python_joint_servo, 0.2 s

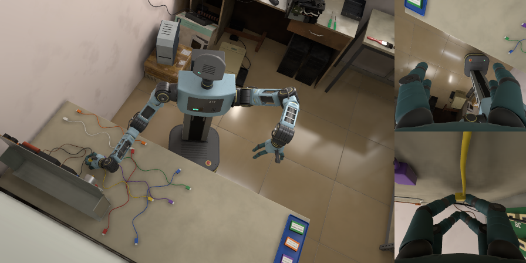R joints 17 31 14 71 -31 -96 -3, 368 -668 39, -34 -74 -58, 91 -42 0, 11, tips 18 -13 129, 19 14 130, -19 4 130, -19 -5 130. L joints 153 40 -129 74 -50 109 -65, 455 299 461, 0 0 -100, 0 -100 0, 112, tips 19 66 131, 19 -66 131, -19 -66 131, -19 66 131. Torso joints 645. Base. Camera 1012 -143 1730, -46 7 -89, -2 100 8
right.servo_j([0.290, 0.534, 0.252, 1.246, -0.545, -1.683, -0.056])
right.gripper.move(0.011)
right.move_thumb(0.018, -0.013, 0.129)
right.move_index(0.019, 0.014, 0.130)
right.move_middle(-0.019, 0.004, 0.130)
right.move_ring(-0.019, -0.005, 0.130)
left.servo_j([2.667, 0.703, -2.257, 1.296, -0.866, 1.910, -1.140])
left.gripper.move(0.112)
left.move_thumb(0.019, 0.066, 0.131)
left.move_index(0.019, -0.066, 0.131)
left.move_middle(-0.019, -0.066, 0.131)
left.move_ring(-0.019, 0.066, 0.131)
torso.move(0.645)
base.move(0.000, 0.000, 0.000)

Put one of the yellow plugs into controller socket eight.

right.servo_j([0.299, 0.544, 0.252, 1.314, -0.546, -1.748, -0.103])
right.gripper.move(0.000)
right.move_thumb(0.018, 0.002, 0.123)
right.move_index(0.019, -0.014, 0.115)
right.move_middle(-0.019, -0.022, 0.113)
right.move_ring(-0.019, 0.020, 0.114)
